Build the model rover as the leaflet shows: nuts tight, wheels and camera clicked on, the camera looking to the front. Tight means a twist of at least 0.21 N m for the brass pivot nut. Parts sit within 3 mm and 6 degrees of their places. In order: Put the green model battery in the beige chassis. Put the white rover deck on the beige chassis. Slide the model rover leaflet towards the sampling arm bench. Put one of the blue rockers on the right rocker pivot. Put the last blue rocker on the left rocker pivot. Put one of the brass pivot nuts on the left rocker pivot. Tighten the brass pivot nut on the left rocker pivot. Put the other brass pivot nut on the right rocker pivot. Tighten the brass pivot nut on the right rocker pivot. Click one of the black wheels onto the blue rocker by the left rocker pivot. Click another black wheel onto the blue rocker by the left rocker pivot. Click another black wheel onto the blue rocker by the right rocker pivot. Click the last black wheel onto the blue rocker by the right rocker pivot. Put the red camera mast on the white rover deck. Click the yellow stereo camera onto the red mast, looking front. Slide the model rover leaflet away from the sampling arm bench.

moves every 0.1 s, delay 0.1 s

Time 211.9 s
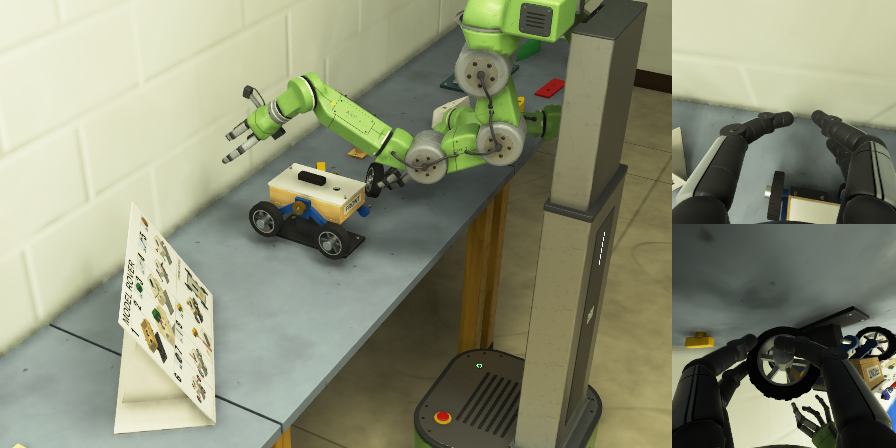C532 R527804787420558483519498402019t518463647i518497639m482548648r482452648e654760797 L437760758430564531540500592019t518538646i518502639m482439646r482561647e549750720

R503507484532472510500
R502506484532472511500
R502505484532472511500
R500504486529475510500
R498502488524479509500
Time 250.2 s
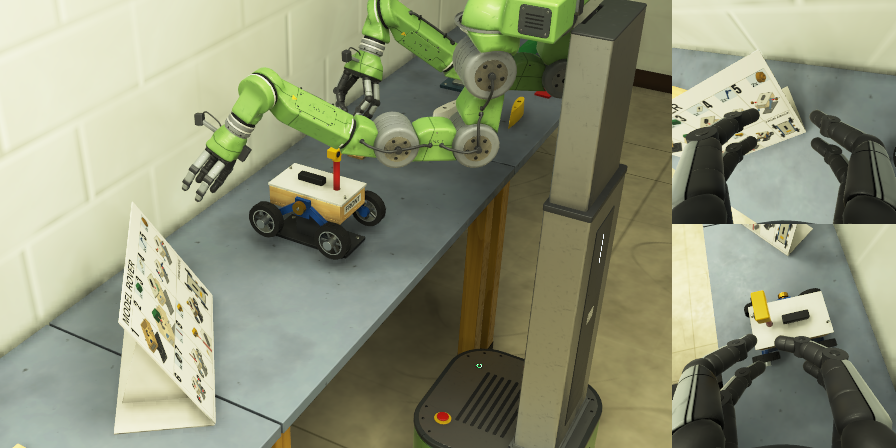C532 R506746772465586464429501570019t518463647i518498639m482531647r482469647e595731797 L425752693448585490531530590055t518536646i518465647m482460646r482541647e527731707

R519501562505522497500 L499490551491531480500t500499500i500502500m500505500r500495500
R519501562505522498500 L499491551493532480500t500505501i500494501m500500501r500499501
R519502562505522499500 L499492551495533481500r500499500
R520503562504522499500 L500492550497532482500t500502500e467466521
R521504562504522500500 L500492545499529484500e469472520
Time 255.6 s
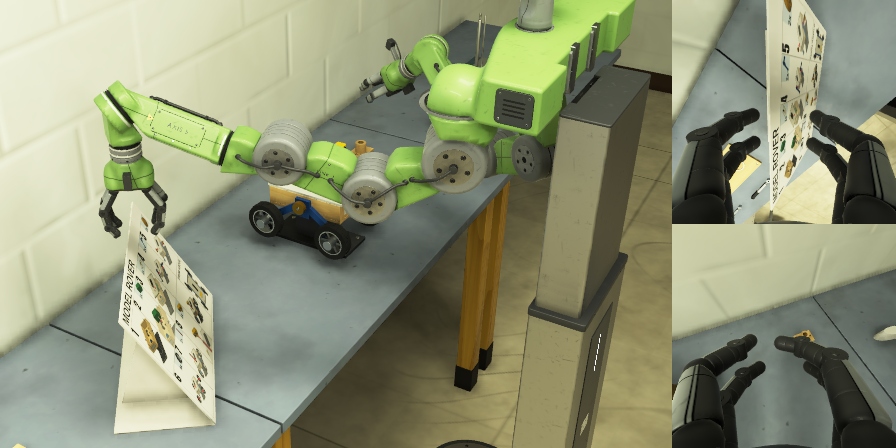C532 R524755820454564561580500560019t518463647i518498639m482531647r482469647e587751723 L399746641500600500599500513055t518536647i518465647m482464647r482536647e474700628

B495517500
B498509500
hold
hold
hold
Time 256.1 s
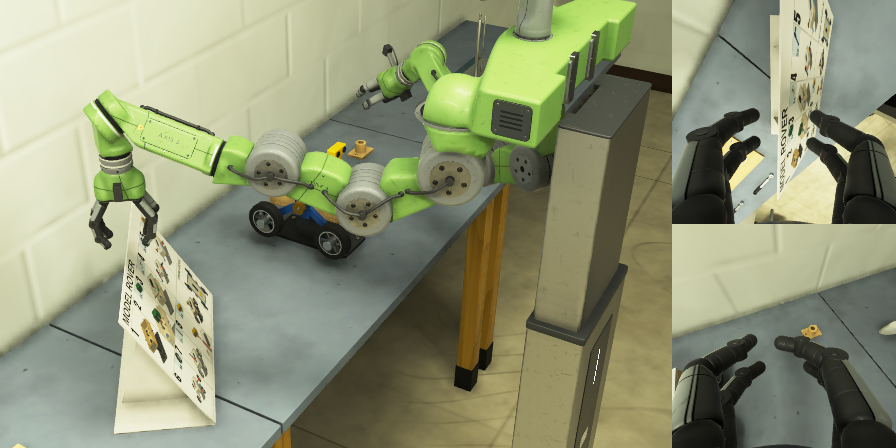C532 R522755812454564561580500560019t518463647i518498639m482531647r482469647e585751715 L397746633500600500599500513055t518536647i518465647m482464647r482536647e472700620

hold
hold
hold
R501499499
hold
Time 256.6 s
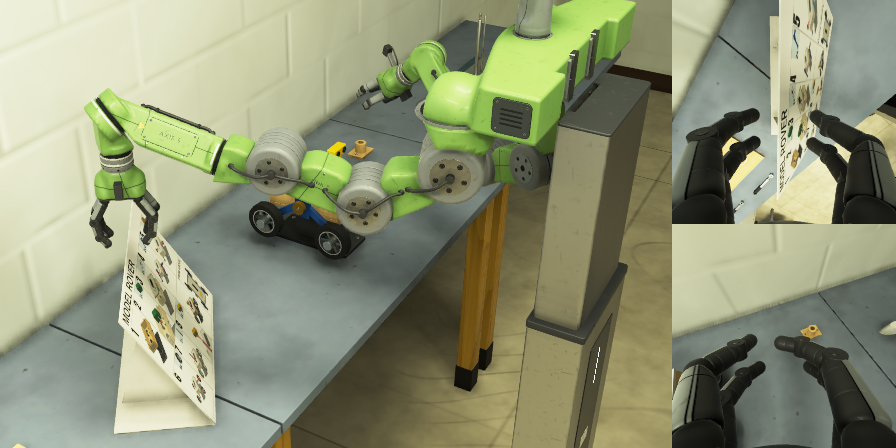C532 R523755813454564561580500561019t518463647i518498639m482531647r482469647e585751715 L397746633500600500599500513055t518536647i518465647m482464647r482536647e472700620

hold
hold
L503506501
Re499499501 L503513501e500514501
L503514500500501500500e500514501
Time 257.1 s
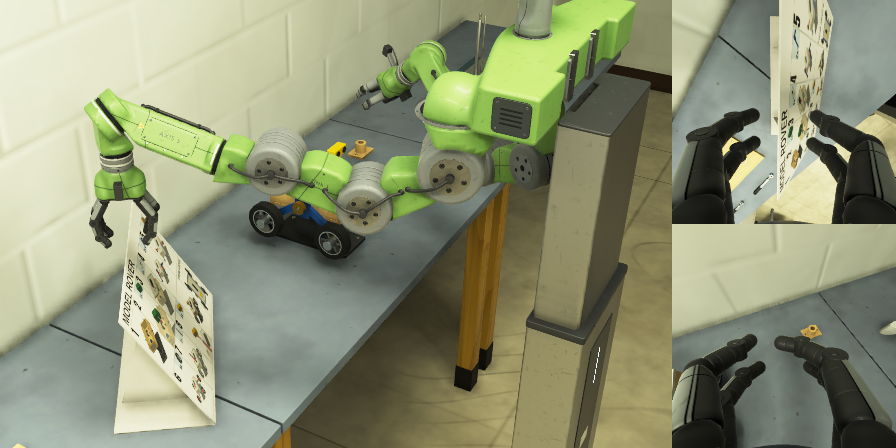C532 R523756813454564561580500561019t518463647i518498639m482531647r482469647e585751715 L397747634500600500599500513055t518536647i518465647m482464647r482536647e472700620

L502509500e499509501
hold
hold
hold
hold
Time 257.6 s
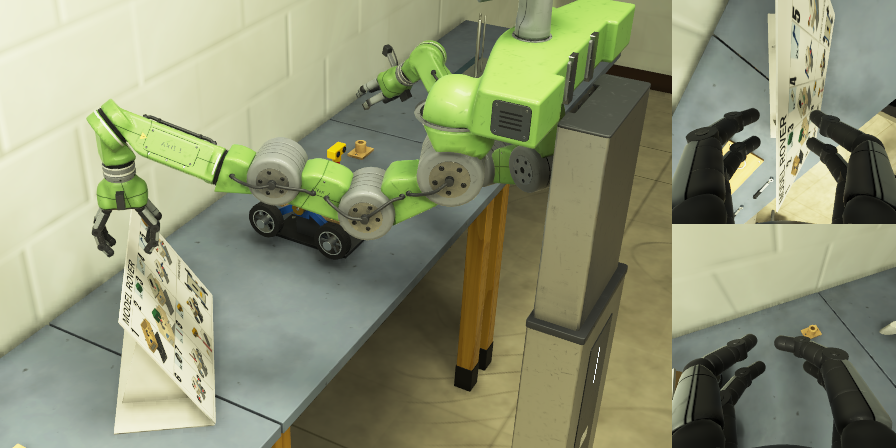C532 R523755813454564561580500561019t518463647i518498639m482531647r482469647e585752715 L397751634500600500599500512055t518536647i518465647m482464647r482536647e472705620

L501510500
L501520501
L501524500
L501520500
L501515499
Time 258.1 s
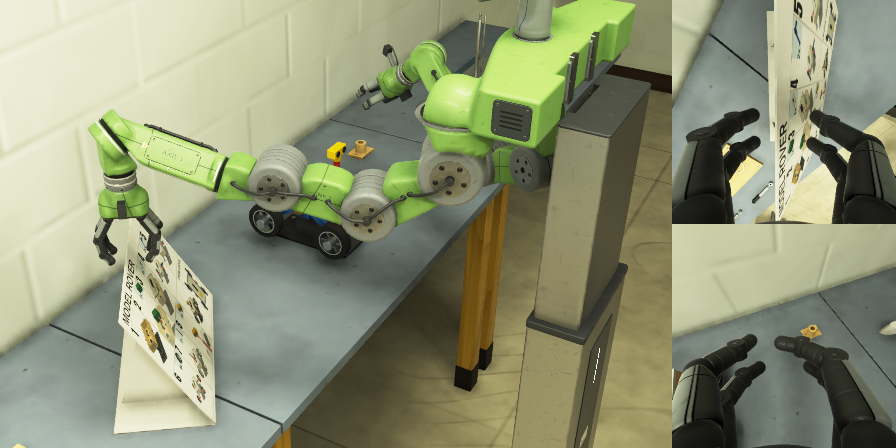C532 R523755813454564561580500561019t518463647i518498639m482531647r482469647e585752715 L397758634500600500599500512055t518536647i518465647m482464647r482536647e472709621

L502509499
L502504500
L502501500
hold
hold
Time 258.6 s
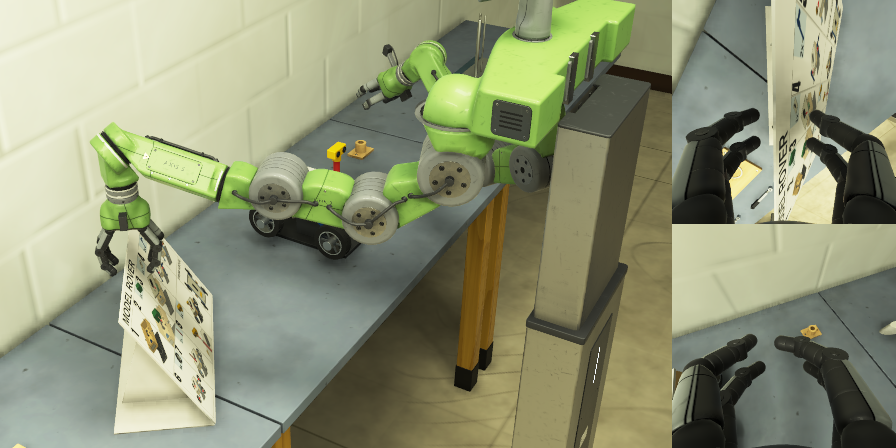C532 R523755813454564561580500561019t518463647i518498639m482531647r482469647e585752715 L397763634500600500599500512055t518536647i518465647m482464647r482536647e472712620

Lt500490500i500509500m500508500r500490500
Lt500482501i500510502m500510502r500490502
Lt500480500i500513500m500514500r500487500
Lt500479498i500514499m500514499r500487499
Lt500482496i500515497m500516497r500485497
Lt500488497i500514497m500515497r500486497
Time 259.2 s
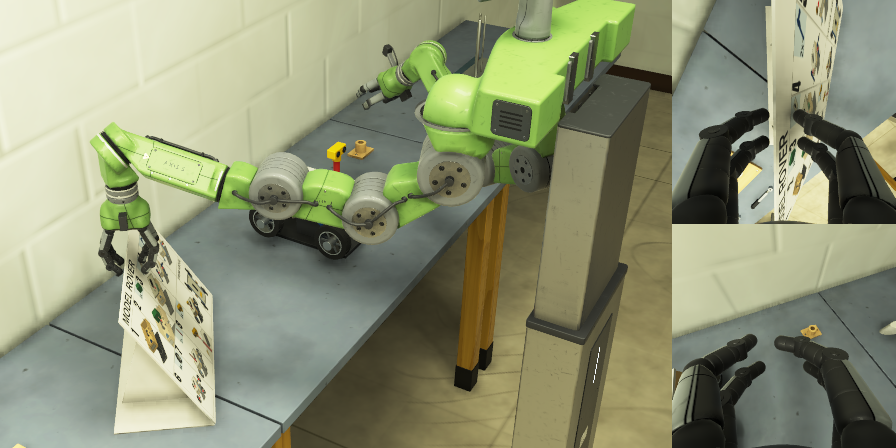C532 R523755813454564561580500561019t518463647i518498639m482531647r482469647e585752715 L397763634500600500599500512021t518514647i518478647m482477648r482523647e473712620

Lt500487496i500514497m500514497r500487498
Lt500487495i500513497m500511497r500489498
Lt500486494i500513497m500514496
Li500514495m500514495
Lt501487493r500494498
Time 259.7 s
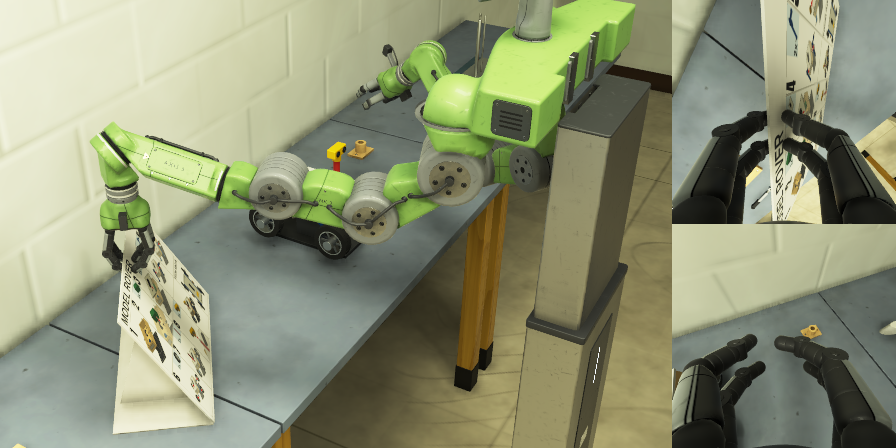C532 R523755813454564561580500561019t518463647i518498639m482531647r482469647e585752715 L397763634500600500599500511000t518503645i518488647m482489646r482506644e473712620

Lt501487492r500491496
L502500500r500489495
L505499505500501500500t500488491r500487493
L509499511500504500500
L516499520500508501500
L523499528500511501500t499501501r500497498
L529499535500514500500t499503502r500495497
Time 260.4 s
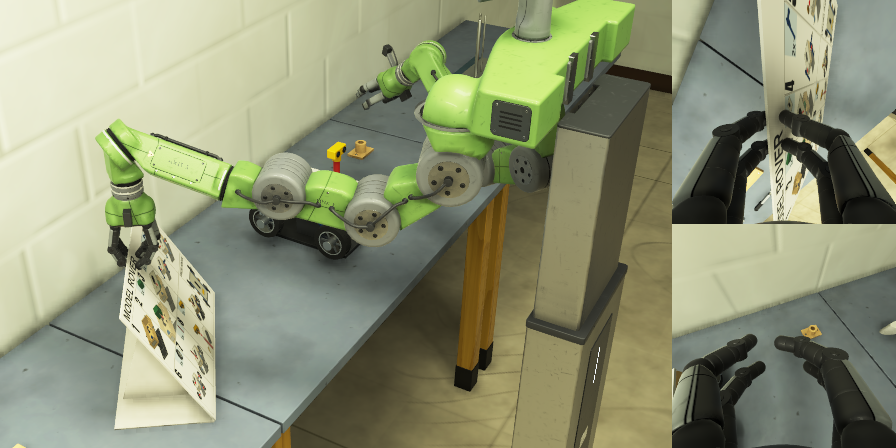C532 R522755813454564561580500561019t518463647i518498639m482531647r482469647e585752715 L400763639500600500600500505000t519501642i518488647m482489647r482505644e475714622

L533499541500517499500t499503503r500493496
L534500543500518499500t499500502r500488494
L534500543500518500500t499497501r500484492
L535499542500518500500t499494500
L535499541500518500500
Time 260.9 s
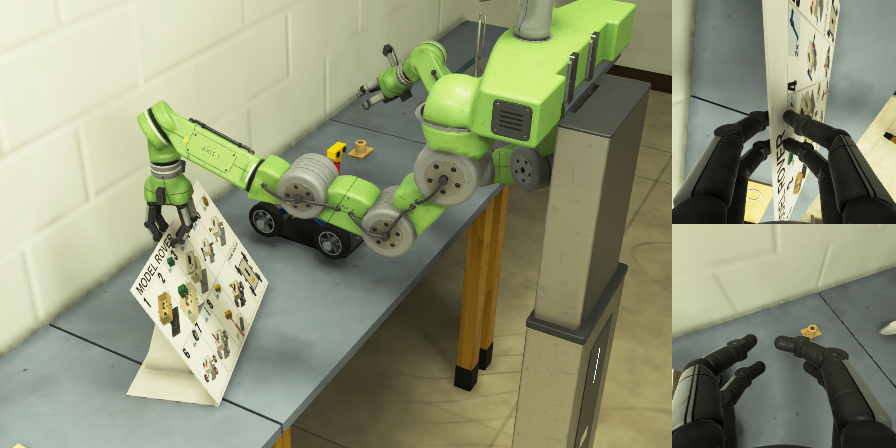C532 R523755813454564561580500560019t518463647i518498639m482531647r482469647e585752715 L416762659500600500597500477000t518505646i518490647m482491646r482507644e486718631

L532499537500516499500
L527500531500514499500
L519500522500510500500
L513500514500507500500
L507500506
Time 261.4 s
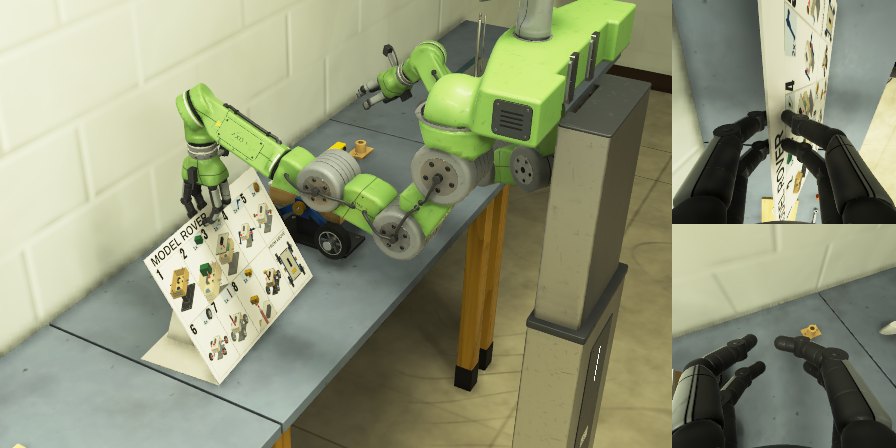C532 R523756813454564561580500561019t518463647i518498639m482531647r482469647e585752715 L431762677500600500588500452000t518503647i518488647m482489647r482505644e495720638

L503500501
hold
hold
Lt500511501i500493500m500492500r500510503
Lt500517501i500490500m500490500r500511502
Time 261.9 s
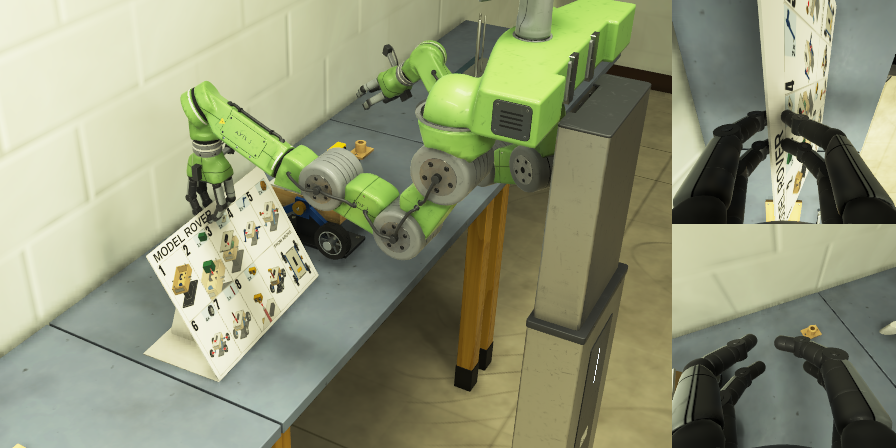C532 R523755813454564561580500561019t518463647i518498639m482531647r482469647e585752715 L432762679501600500586500450001t518505647i518487647m482488647r482505644e495719639

Lt500513498i500492498m500492498r500510500
Lt500518499i500490499m500490499r500511500
Lt500519500i500488500m500488500r500513501
Lt501516501i500486501m500485501r500515502
Li500489501m500487501r500515502
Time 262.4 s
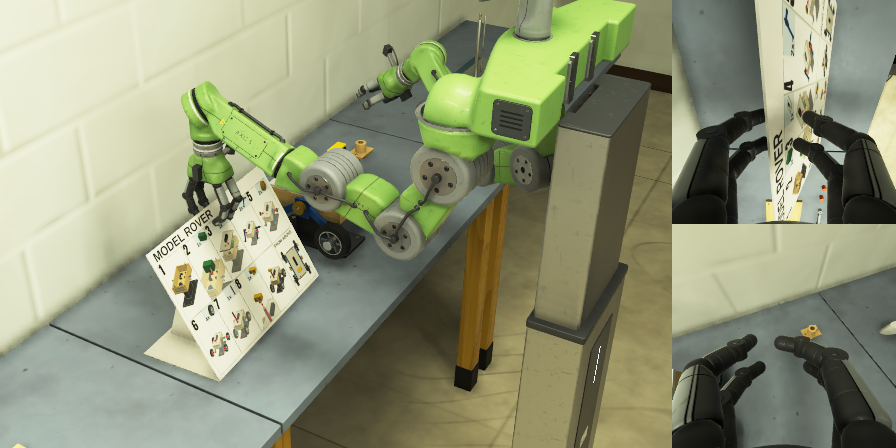C532 R523755813454564561580500561019t518463647i518498639m482531647r482469647e585752715 L432763679500600500586500449042t518531647i518473647m482474646r482521645e496720639

Li500493500m500492500r500512501
hold
hold
Lr500502500
hold
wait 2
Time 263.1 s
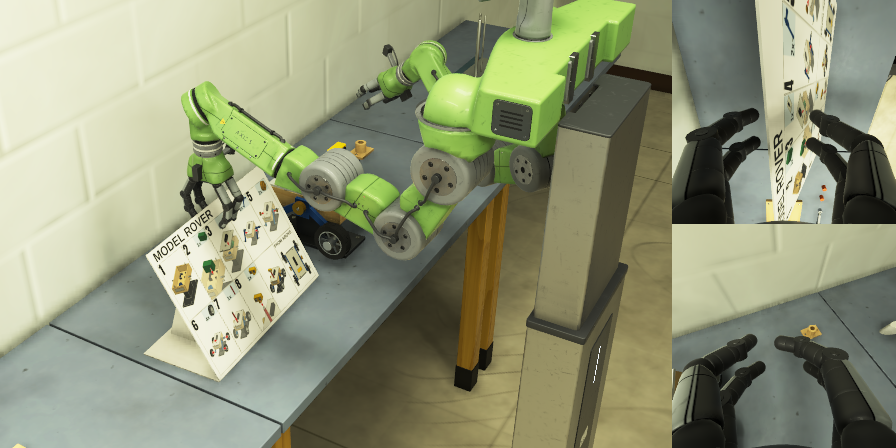C532 R523756813454564561580500561019t518463647i518498639m482531647r482469647e585752715 L432762679500600500586500449056t519536647i518464647m482464646r482536647e496720639

L501499498
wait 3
Rt500501500i500538507m500505499r500495499e499499501 L500488499t500505500i500495500m500495500r500506500e497496501
Rt500496500i500544507m500511499r500489499 L500477498501498501500t500511500i500489500m500489500r500511500
Rt500492500i500542505m500514500r500486500 L500470494504486506500t500516500i500484500m500484500r500516500
Rt500492500 L501471489508473510500
Rm500506500 L501473485512466512500
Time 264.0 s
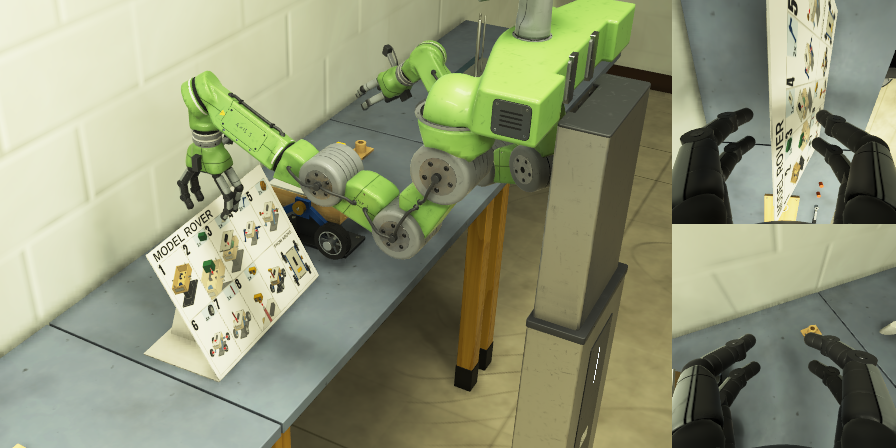C532 R523756813454564561580500561060t518459647i518536647m482540647r482460646e585751715 L432755678497600502590504456075t519546647i518455647m482455647r482545647e497717638

L501477483514465512500
Ri500501500 L500480482516465511500
L498481482518465510500r500501500
L498482482520465509500
L499482482522467508500
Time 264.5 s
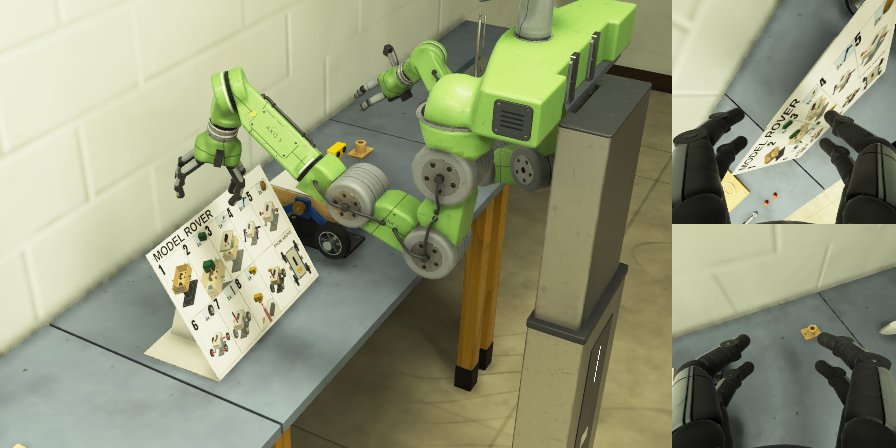C532 R523755813454564561580500561075t518455647i518545646m482546647r482455647e585751715 L431743671470594518594527521089t519553647i518448647m482448647r482552647e509723628

L499482480523468507500
L499482480525470506500
L499485483524474504500
L499487486521479503500
L499490489516484502500
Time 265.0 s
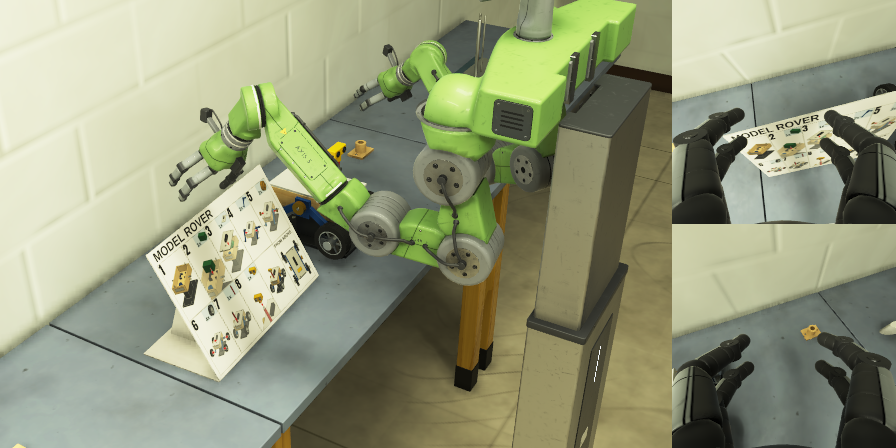C532 R523755813454564561580500561075t518455647i518545646m482546647r482455647e585751715 L429733662446578531563514576089t519553647i518447647m482447646r482553647e518733619

L500493492512489502500
L501497496507494501500
L501499498
hold
hold
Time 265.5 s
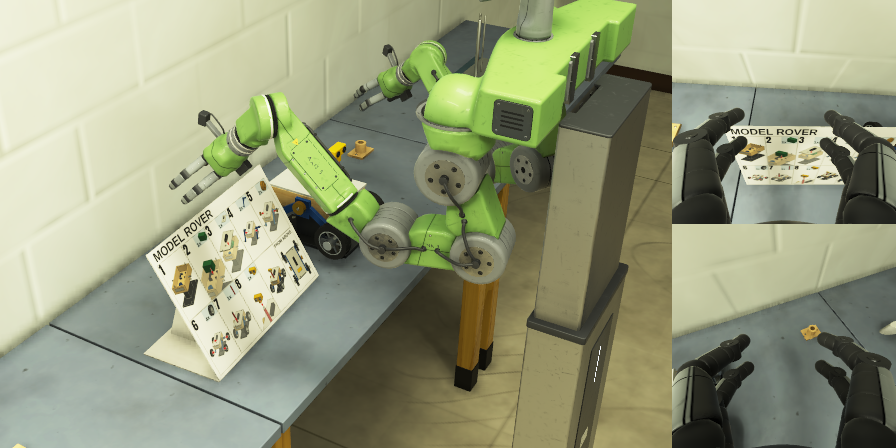C532 R523756813454564561580500561075t518455647i518545646m482546647r482455647e585751715 L429730659438571535548499588089t519553647i518447647m482447646r482553647e522736616

hold
hold
R501499498
hold
hold
R500499499
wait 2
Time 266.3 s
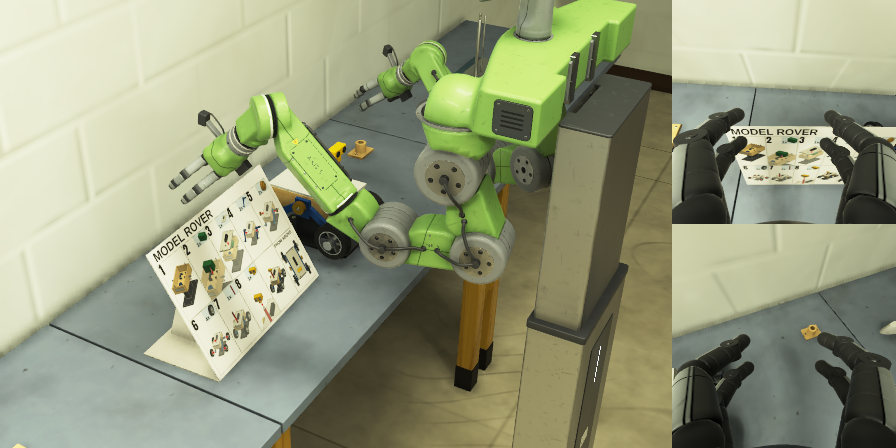C532 R523755813454564561580500561075t518455647i518545646m482546647r482455647e585751715 L429730659438571535548500588089t519553647i518447647m482447646r482553647e522736616

hold
hold
hold
hold
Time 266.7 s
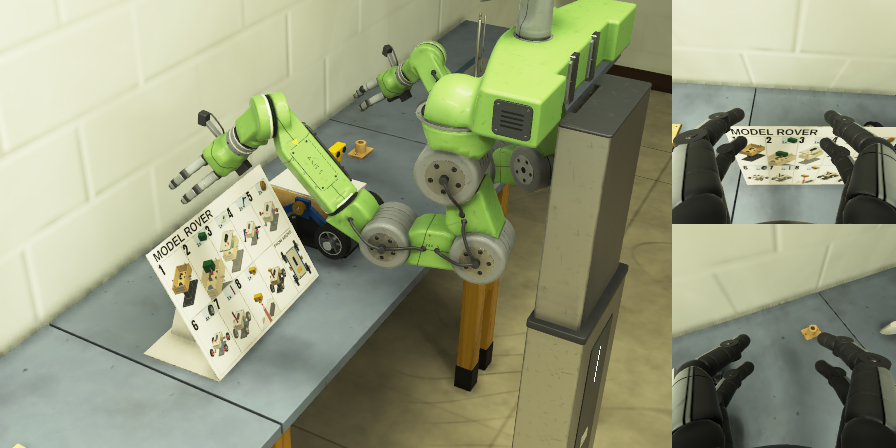C532 R523755813454564561580500561075t518455647i518545646m482546647r482455647e585751715 L429730659438571535548500588089t519553647i518447647m482447646r482553647e522736616

hold
R501499499
done
